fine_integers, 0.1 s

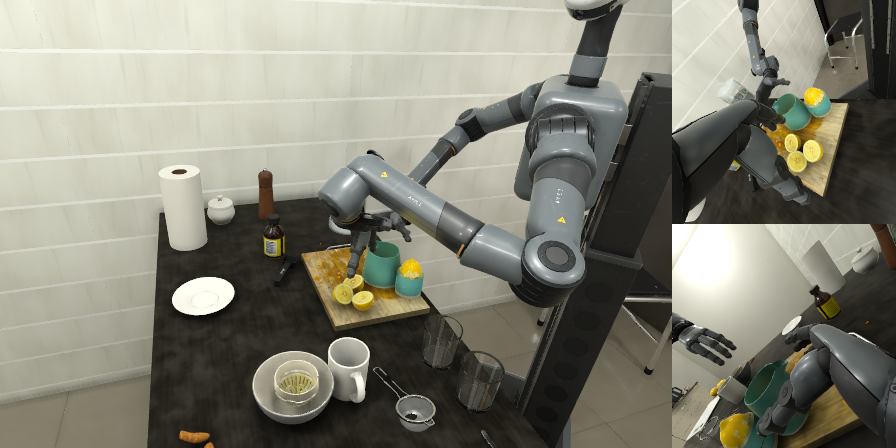R 419 140 110, -34 93 -15, 94 34 -1, 96, tips 17 -19 119, 30 112 120, 6 113 121, -19 113 117. L 391 378 185, 1 1 -100, -10 100 1, 96, tips 17 13 122, 29 -106 124, 6 -107 125, -18 -107 121. Camera 107 1121 702, 37 -79 -48, -89 -45 5
41902,13960,11022,-10385,-14718,-8858,9600,1674,-1938,11856,2976,11220,11961,560,11309,12099,-1864,11320,11704,39146,37846,18470,-1508,31283,100,9600,1698,1284,12174,2905,-10586,12353,560,-10666,12452,-1795,-10651,12105

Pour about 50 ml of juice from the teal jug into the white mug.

42159,13184,15112,-10343,-14712,-8851,9600,1684,-1936,11858,2996,11306,11981,560,11314,12093,-1820,11304,11709,39200,32830,18354,1224,31291,85,9600,1732,1226,12147,2956,-10604,12355,560,-10686,12449,-1824,-10668,12100
